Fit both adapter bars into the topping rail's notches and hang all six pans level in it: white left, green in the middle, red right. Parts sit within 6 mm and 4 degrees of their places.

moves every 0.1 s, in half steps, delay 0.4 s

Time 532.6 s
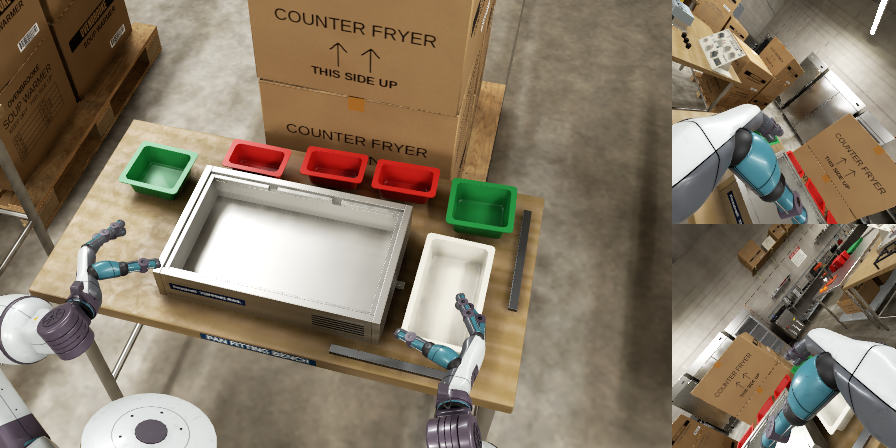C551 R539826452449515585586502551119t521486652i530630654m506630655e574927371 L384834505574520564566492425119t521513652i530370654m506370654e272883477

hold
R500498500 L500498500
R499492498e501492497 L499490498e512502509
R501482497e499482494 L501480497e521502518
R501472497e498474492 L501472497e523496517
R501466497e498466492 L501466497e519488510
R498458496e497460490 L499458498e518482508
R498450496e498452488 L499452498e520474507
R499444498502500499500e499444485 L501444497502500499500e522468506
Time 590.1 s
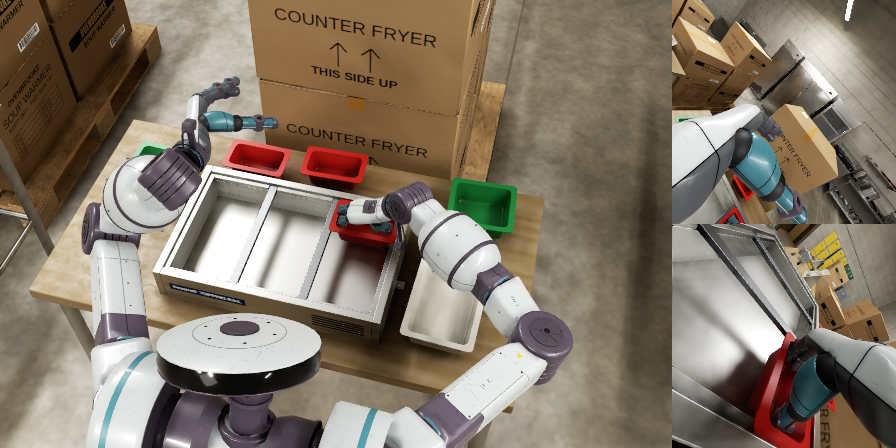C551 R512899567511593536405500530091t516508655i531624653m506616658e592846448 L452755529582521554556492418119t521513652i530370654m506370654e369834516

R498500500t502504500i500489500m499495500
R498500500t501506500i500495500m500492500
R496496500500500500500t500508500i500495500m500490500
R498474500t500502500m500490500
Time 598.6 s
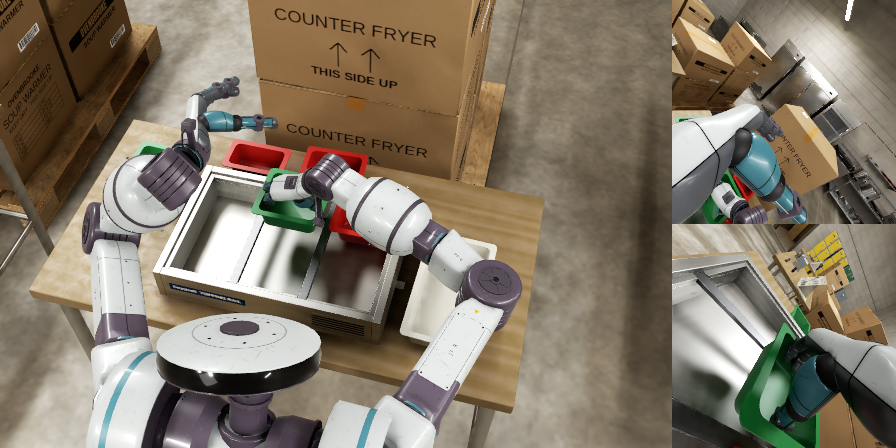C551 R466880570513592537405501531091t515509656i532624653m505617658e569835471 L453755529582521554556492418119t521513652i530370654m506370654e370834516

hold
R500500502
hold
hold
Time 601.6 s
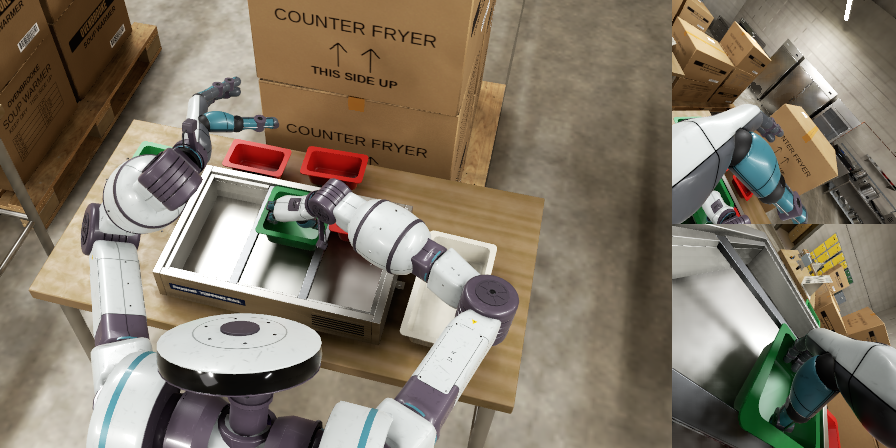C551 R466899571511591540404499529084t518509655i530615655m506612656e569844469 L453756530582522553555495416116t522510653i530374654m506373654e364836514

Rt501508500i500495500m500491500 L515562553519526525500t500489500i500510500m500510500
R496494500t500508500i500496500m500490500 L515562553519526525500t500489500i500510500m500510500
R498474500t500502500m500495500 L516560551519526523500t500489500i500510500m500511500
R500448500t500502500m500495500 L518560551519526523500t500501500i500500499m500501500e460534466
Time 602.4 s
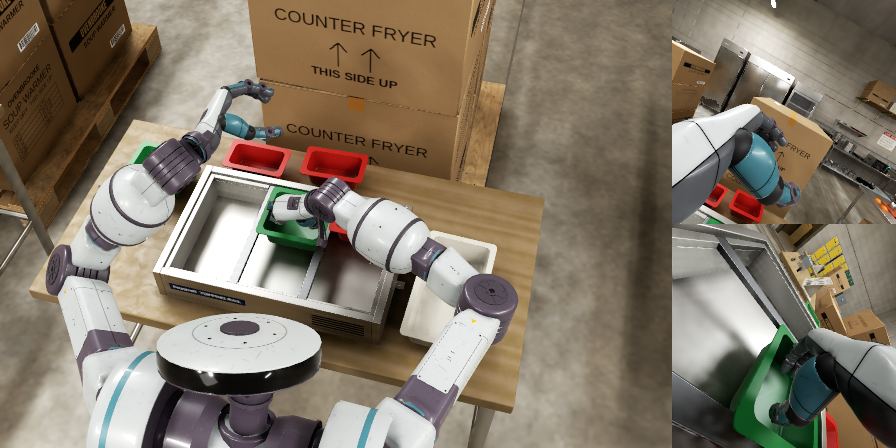C551 R465896572511591540404499528058t521518654i530595655m506598655e569842469 L460780549586541532520530407063t522484653i530400655m506401655e345857500

R592460456e576474446 L521562553519526523500t500486498i500509499m500503499
R602482449496502500500 L522560551519526523500t500499500i500501500m500502500
R605496445 L520558551519526525500t500501500i500499500m500501500
R603496445496500500500 L518558551519526525500t500504501m500500501
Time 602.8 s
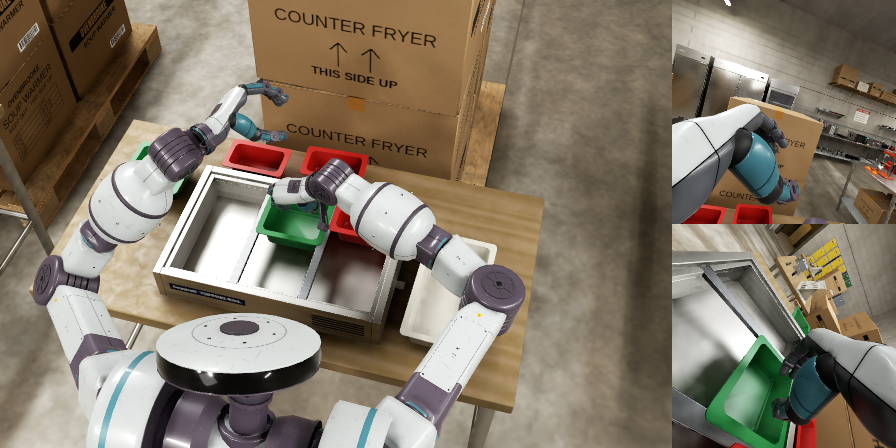C551 R470878569511591539404499528047t522526653i530591654m506594654e576833466 L463793559582553522497543410059t522483653i530403655m506403655e340859496

R605498445494500500500e572498420 L518560551519524525500
R605498445e568494419 L520560551519524525500
R605498445496502500500e564494415 L520558551517524525500
R605498443496502500500e558498415 L520560549517526525500
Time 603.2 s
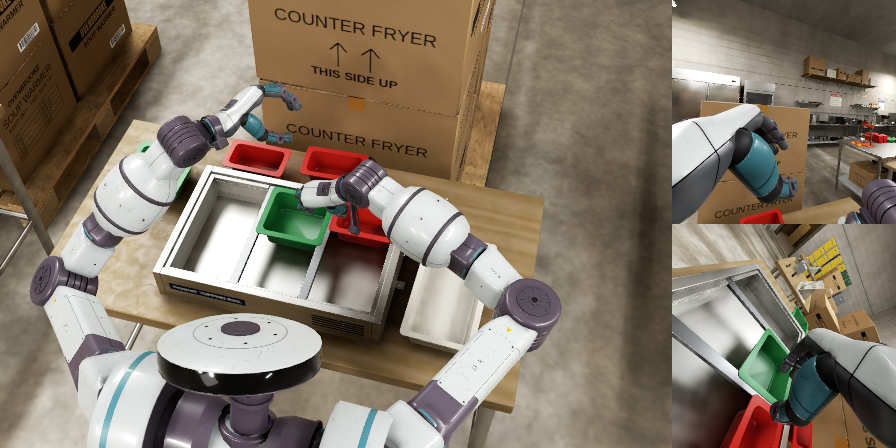C551 R490874558511592538404499529053t521521653i530595655m506595654e592833452 L468806569575564515472552420054t522479653i530406654m506404654e341858497

R605496445494500500500e554496413 L520560549519526525500
R603498445494500500500e550496414 L520562549519524525500
R603496445e546494412 L520558551519524525500
R605498443496502500500e542496410 L520562549517524525500
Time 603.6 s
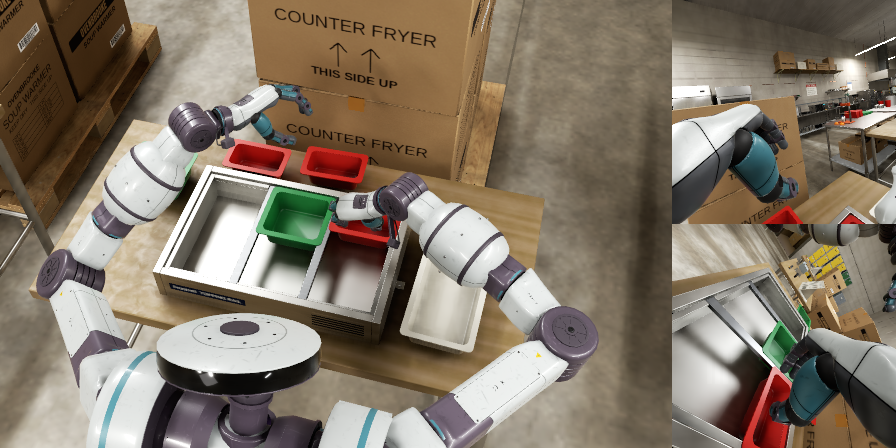C551 R511873547511593536404499530053t521521653i530595655m506595654e605832435 L471819579565575512449555434054t522479653i530405654m506404655e347857501

R605496445496502500500e536496410 L522558547519524525500
R603496445494500502500e530492416 L520560547519524527500
R600496447e526490419 L522558547519524527500
R592498452496500500500 L520562549517524527500
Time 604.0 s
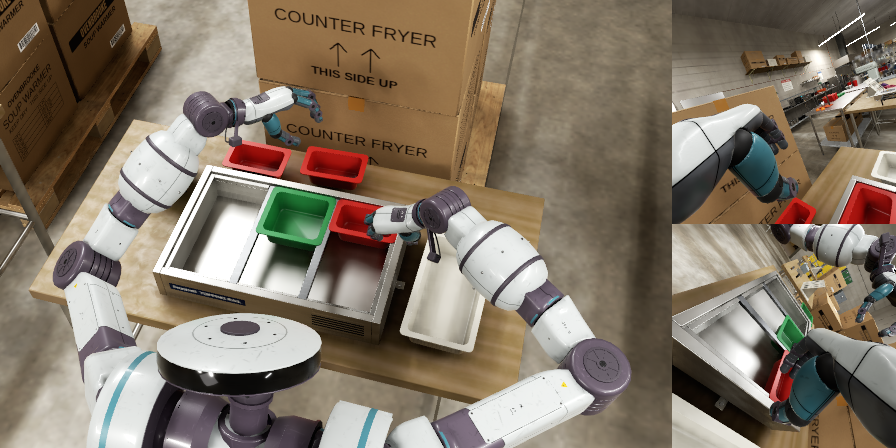C551 R531872535510593534404500529053t521521653i530595655m506595654e614831416 L475832590553584512429552452054t522479653i530405654m506404655e356856506

R572498462 L522560549519524527500
R549498476 L520562547519524527500
R525500489 L520562547519524525500
R508500498498502500500 L518562549519524525500
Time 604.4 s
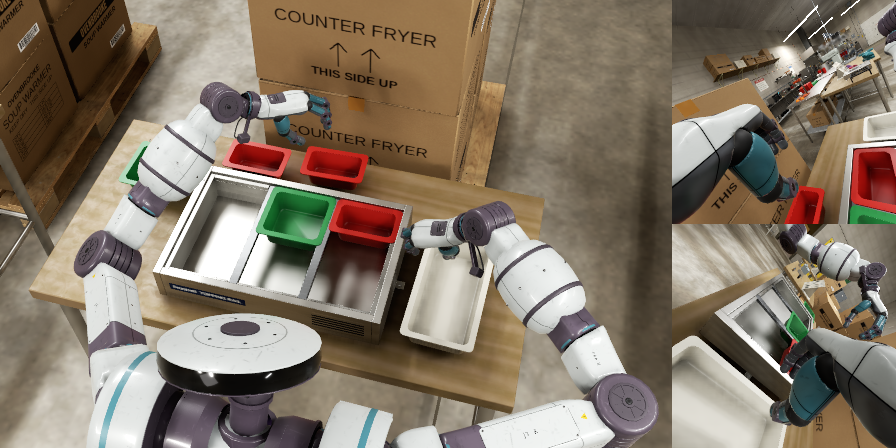C551 R554871523509594532404499530053t521521653i530595655m506595654e620829399 L479846600538591515412541475054t522479653i530405654m506404655e368853511

L520562547519524527500
R500500500 L522562545519524527500
L522568545519524527500
L520578545519522525500e575472512
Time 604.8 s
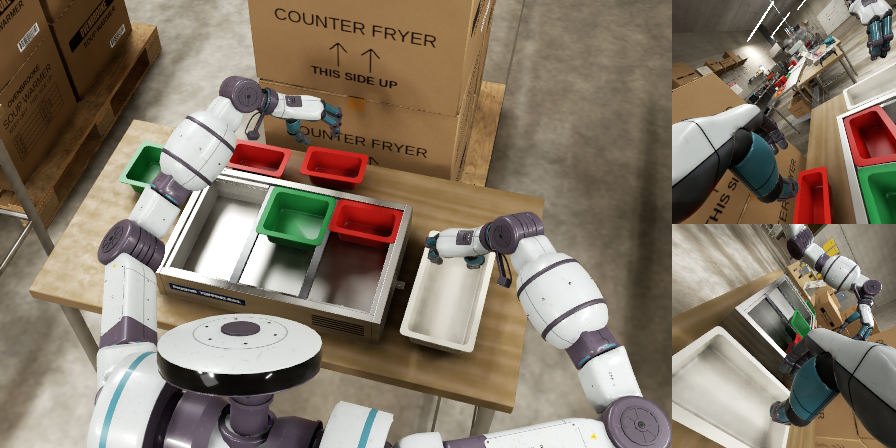C551 R561871519509594531405500530053t521521653i530595655m506595654e621829394 L483857609527594521404529494054t522479653i530405654m506404655e382850516

L516592535515518521500
L511598525511512516500
L505592514506506510500
L502570508504502504500
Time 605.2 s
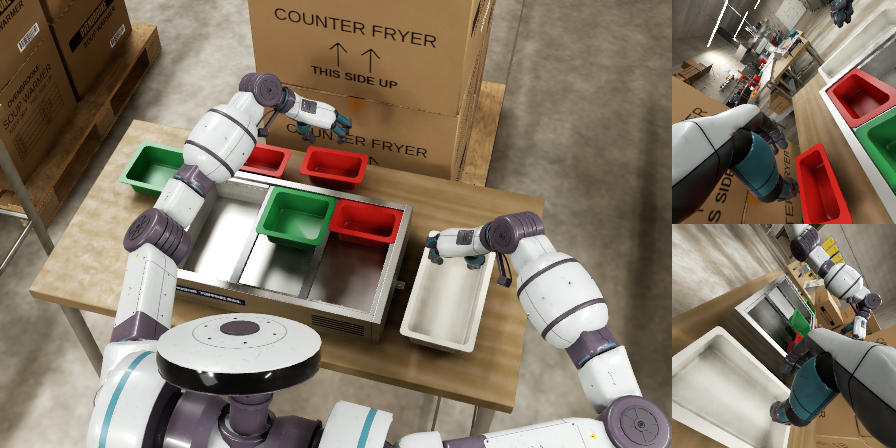C551 R561871519510595531405500531053t521521653i530595655m506595654e621829394 L486871619515594530402511514054t522479653i530405654m506404655e398844518

L500536502
L500514498
hold
hold
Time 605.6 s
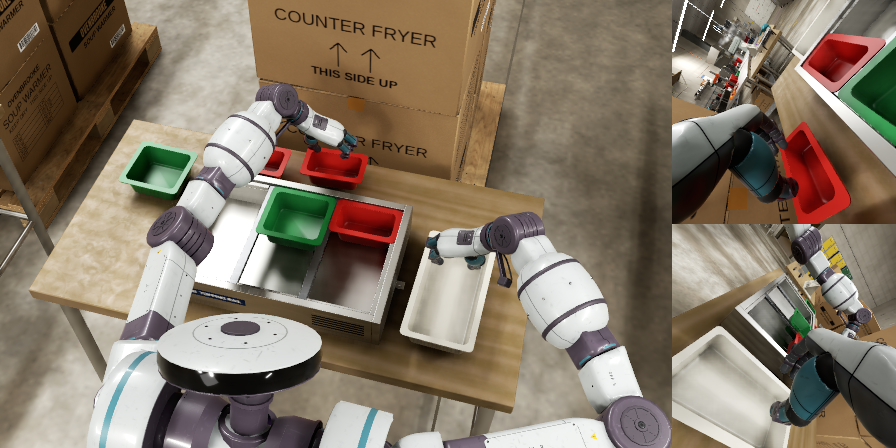C551 R561871519510595531405500531053t521521653i530595655m506595654e621829394 L488890624509593535403500523054t522479653i530405654m506404655e406847518

hold
hold
hold
hold
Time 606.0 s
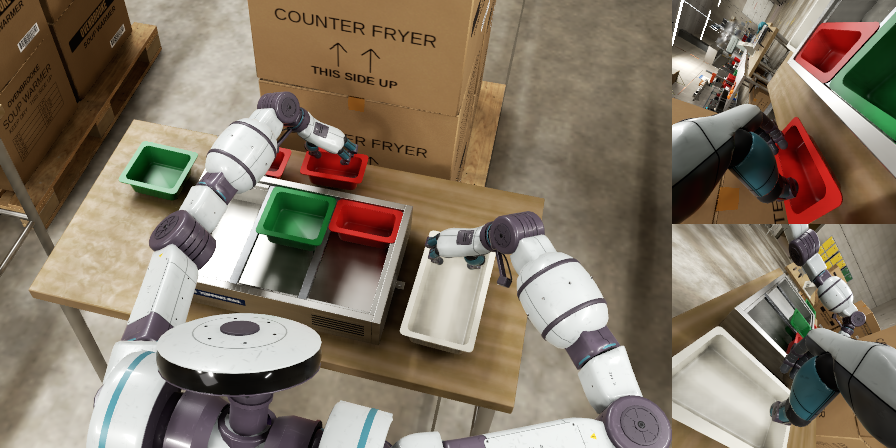C551 R561871519510595531405500531053t521521653i530595655m506595654e621829394 L488893624508593536403500523054t522479653i530405654m506404655e406848517

R502498500
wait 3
L500516502500502500500
L502532502
R500502500 L502548502
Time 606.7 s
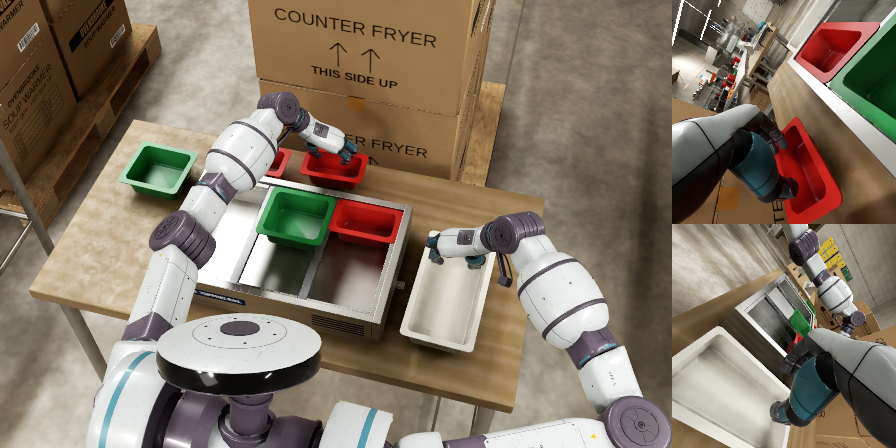C551 R561871519510595531405500531053t521521653i530595655m506595654e621829394 L488893624509593536403500523054t522479653i530405654m506404655e406848518

L502550502
L500548500
L500538498
L500522500
hold
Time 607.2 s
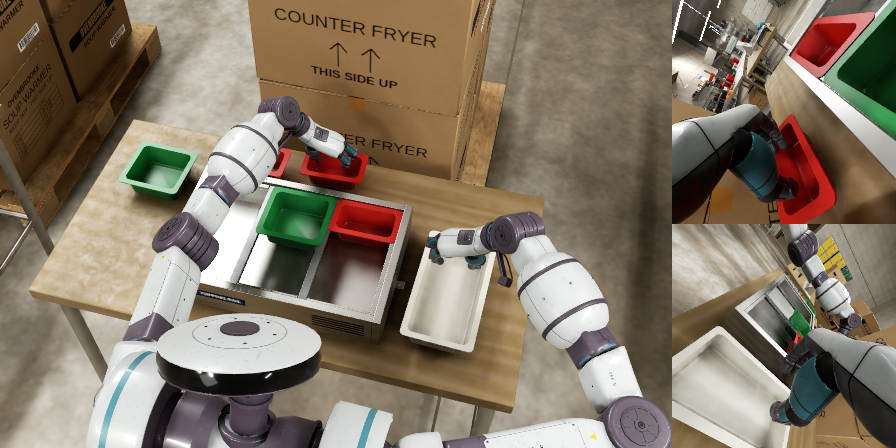C551 R561871519510595531405500531053t521521653i530595655m506595654e621829394 L488900624509593536403500523054t522479653i530405654m506404655e408851517

hold
hold
Lt497519499i500484500m500487500
Lt496516501i500486500m500484502
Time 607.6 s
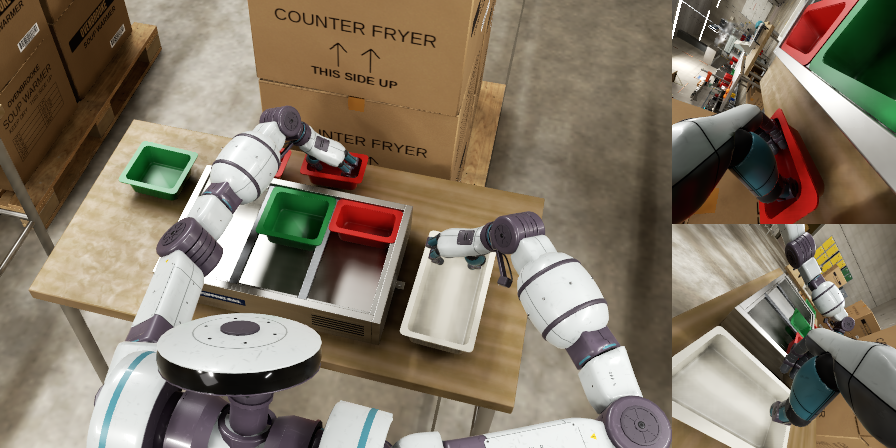C551 R561871519510595531405500531053t521521653i530595655m506595654e621829394 L489907624509593536403500523054t522479653i530405654m506404655e409853516

Lt496516500i501484499m500483501
Lt497513500i501484498m500483500
Lt497516498i501484497m501483499
Lt497522495i501484496m501483499
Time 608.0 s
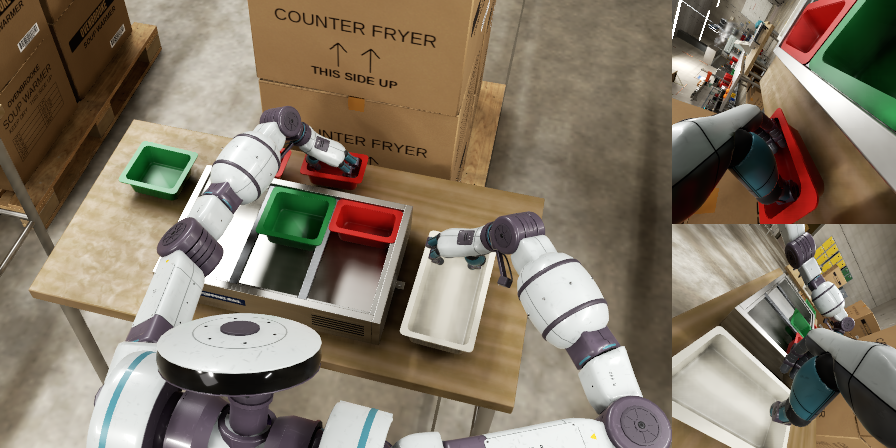C551 R561871519510595531405500531053t521521653i530595655m506595654e621829394 L489907624509593536403500523079t519493654i530393655m506393656e409853516

Lt497533491i501484496m501483499
Lt499533490i502484495m500483498
Lt501532493i502484495m499483498
Lt505532493
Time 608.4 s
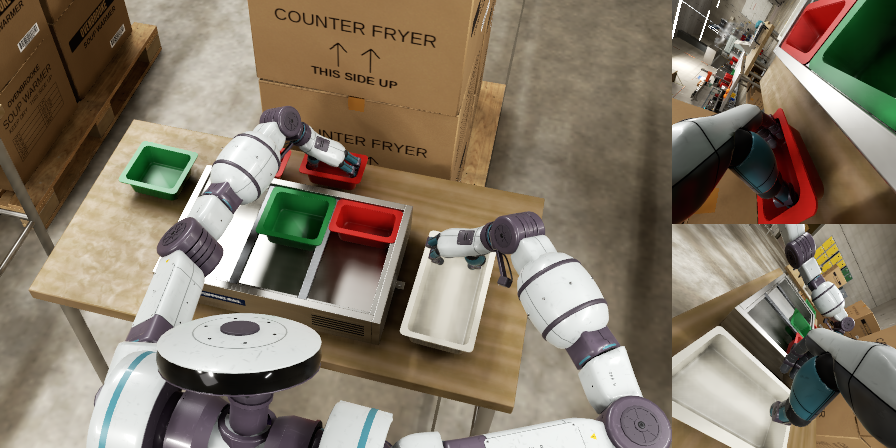C551 R561871519510595531405500531053t521521653i530595655m506595654e621829394 L489906624509593536403500523090t515493656i531378653m507385657e409853516

hold
hold
L500482500
L500460500
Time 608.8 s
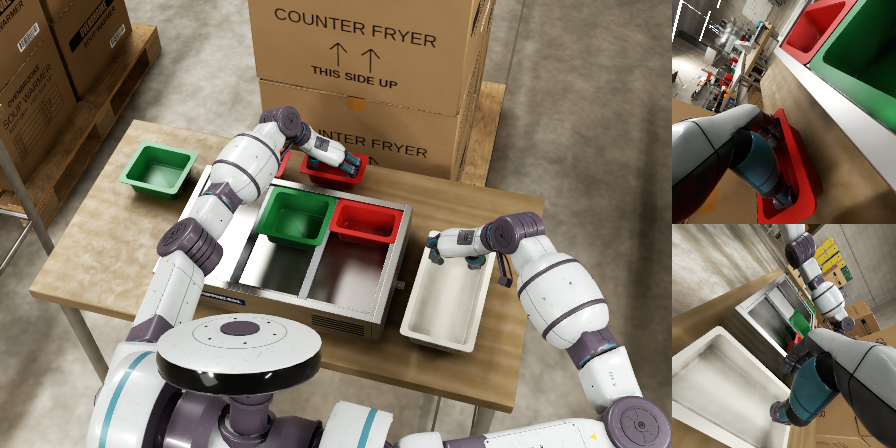C551 R561871519510595531405500531053t521521653i530595655m506595654e621829394 L489906624509593536403501523092t516492656i532375653m507383658e409853516

L500426500e484466511
L500406496
L501392486
L505394470
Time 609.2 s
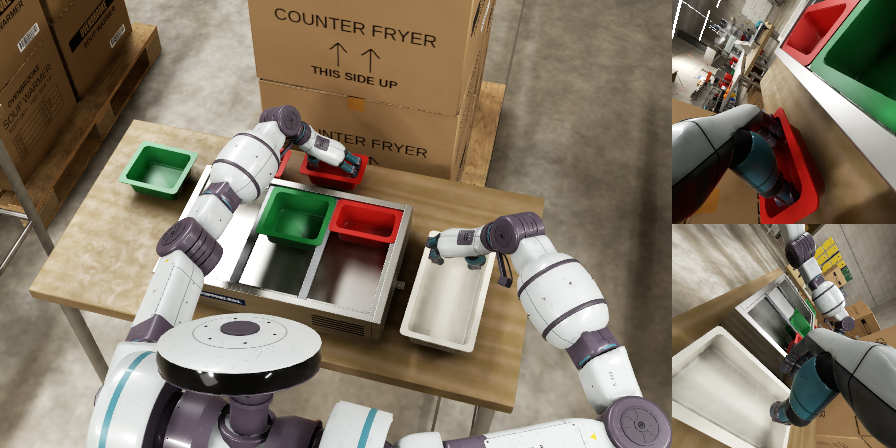C551 R561871519510595531405500531053t521521653i530595655m506595654e621829394 L489903624509593536403500523092t518492656i532375652m507383658e408852516

L507410444
L512430419e426510496
L515460399e421524490
L517482389e425532486
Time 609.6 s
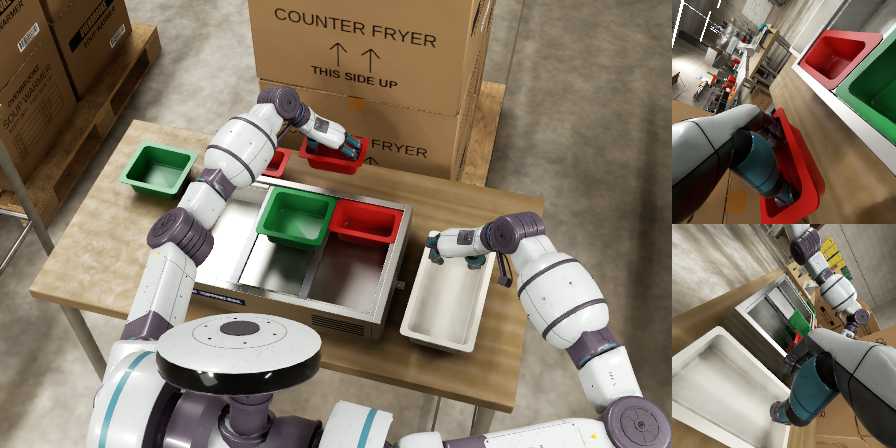C551 R561871519510595531405500531053t521521653i530595655m506595654e621829394 L489883622509593536403500523092t519491656i532375652m507383658e403845518

L518498383e433538481
L519502385e441534481
L519502385e449528480
L516504383
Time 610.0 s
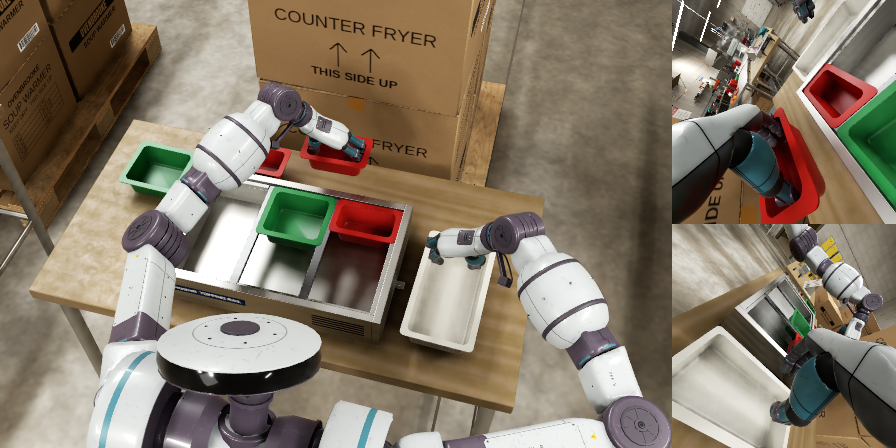C551 R561871519510595531405500531053t521521653i530595655m506595654e621829394 L492873603508593537403499523092t519491656i532374652m507382658e387849516

L516502383
L518504383
L519502385
L519504385
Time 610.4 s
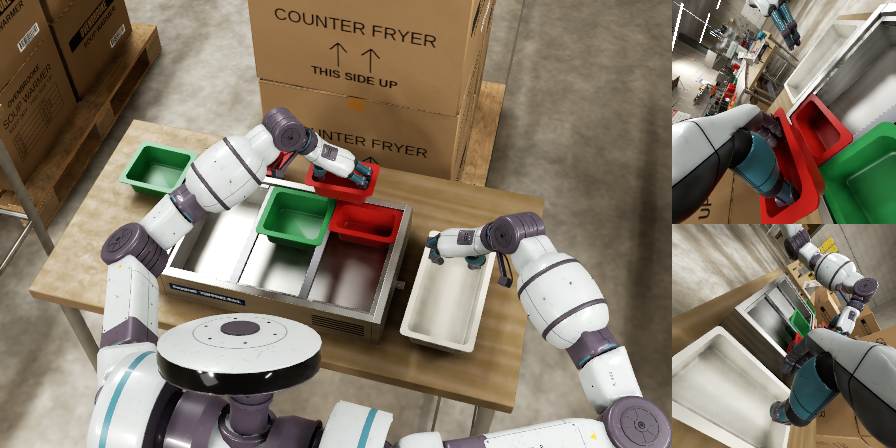C551 R561871519509595531405500531053t521521653i530595655m506595654e621829394 L495872579508593537403500523092t519491656i532374652m507382658e376855513

L519510391498498498500e481514489
L515520401
L511534433498500500500
L504544468
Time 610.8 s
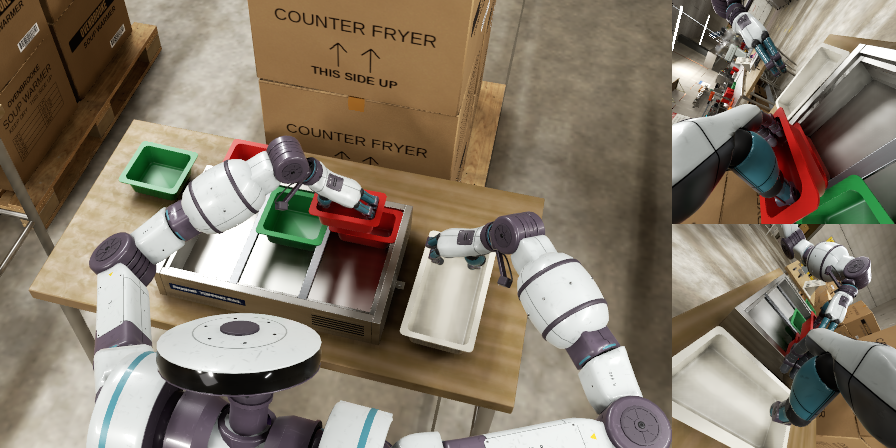C551 R561871519509595531405500531053t521521653i530595655m506595654e621829394 L498873555509593537403500523092t519491656i532374652m507382658e370860510

L502534492
hold
hold
hold
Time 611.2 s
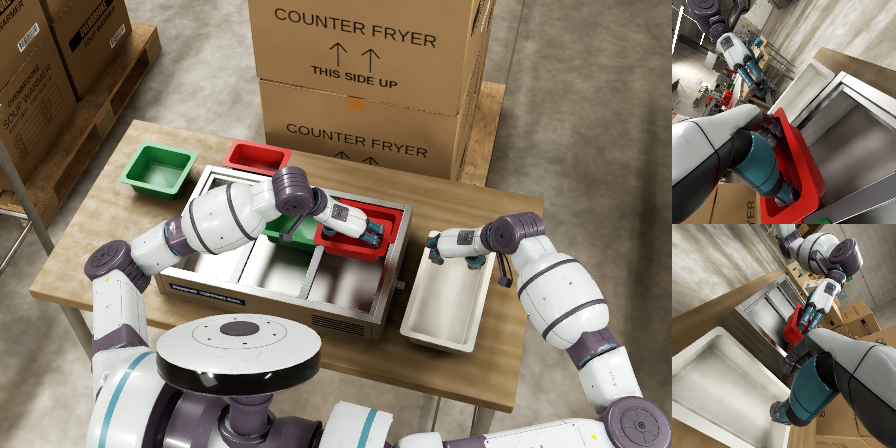C551 R561871519510595531405500531053t521521653i530595655m506595654e621829394 L500879541509593536402500522092t519491656i532374652m507382658e368864507

L500518502500502500500
L500538506500504500500
L500550506500506500500
L500546504
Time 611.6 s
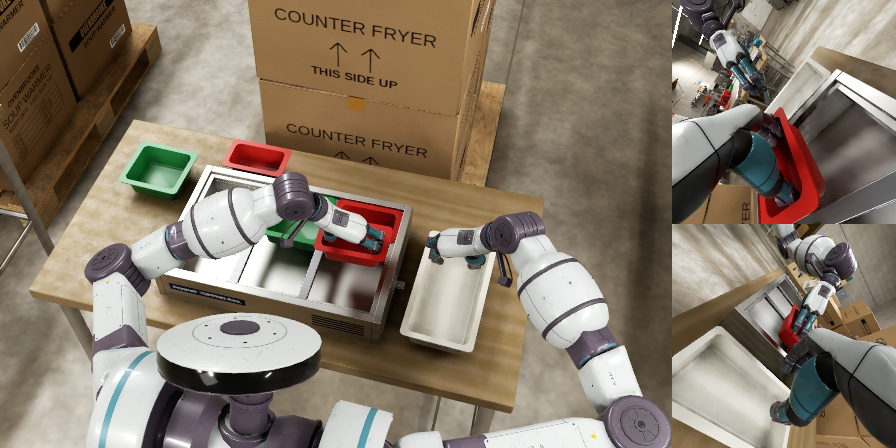C551 R561871519510595531405500531053t521521653i530595655m506595654e621829394 L500880541509593536403501522092t519491656i532374652m507382658e367865507

L500544500
L500542498
L500530500
L500522500
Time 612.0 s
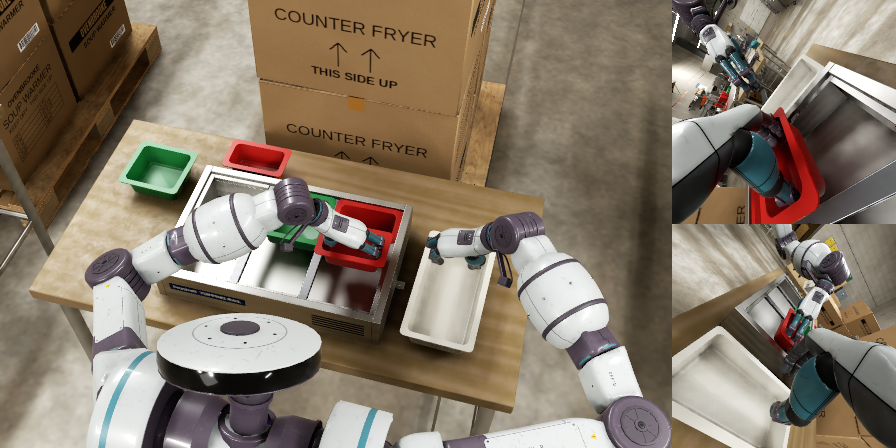C551 R561871519510595531405500531053t521521653i530595655m506595654e621829394 L500889542510593536403501525092t519491656i532374652m507382658e367868505

L502512500
L504508498
L506502498
L504504498
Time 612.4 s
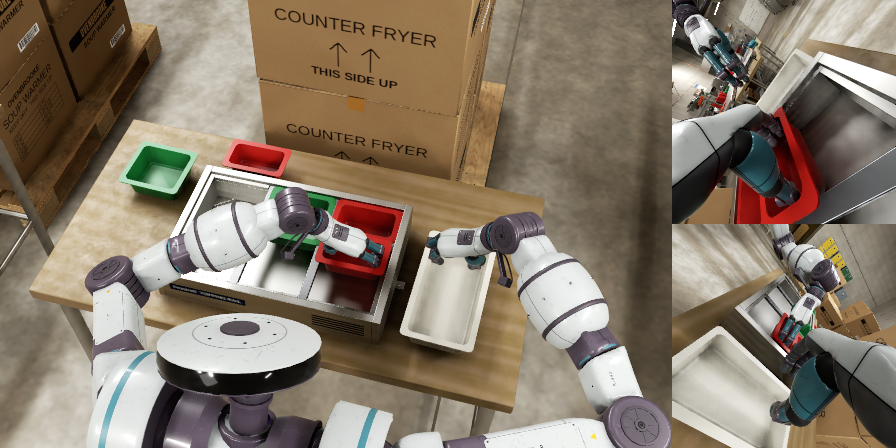C551 R561871519510595531405500531053t521521653i530595655m506595654e621829394 L500896541510593536403501525092t519491656i532374652m507382658e366872503

L502506500
L500510502
hold
L500502502
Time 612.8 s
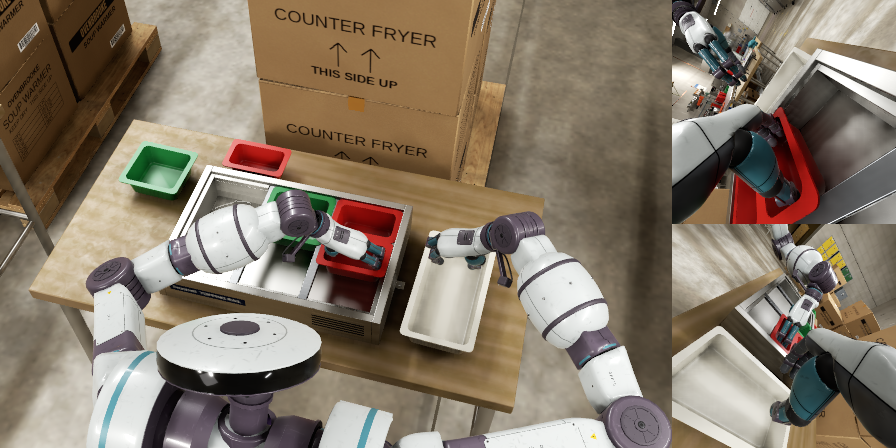C551 R561871519510595531405500531053t521521653i530595655m506595654e621829394 L501897541510593536403501525092t519491656i532374652m507382658e367872503

L502504504
hold
hold
L500504502
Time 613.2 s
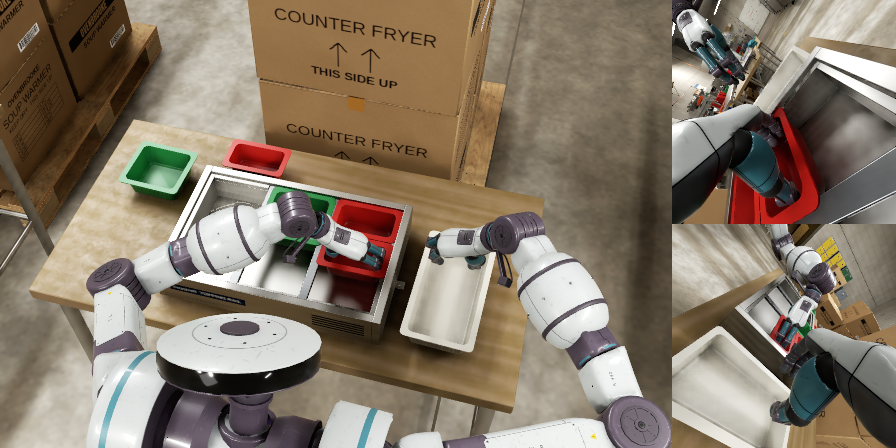C551 R561871519510595531405500531053t521521653i530595655m506595654e621829394 L501898541510593536403501525092t519491656i532374652m507382658e367873503

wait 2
L502502502t503512497i498513502m499494496
L502500502500502500500t503509497i498516502m499497496
L502498502t502504498i498518502m499499497
L500498502500502500500t501502498i499514501m499499499
L502498502t501499499i499511500m499501499
